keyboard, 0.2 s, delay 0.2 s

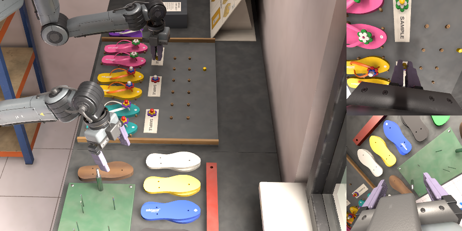R -182 1075 982, 24 97 -5, -49 8 -87, 94. L -79 1186 1588, 0 100 0, 98 -1 -21, 11. Base. Camera 2080, -1 69 73, 100 1 0

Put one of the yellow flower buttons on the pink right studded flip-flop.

L> a30 f1 w21 x11
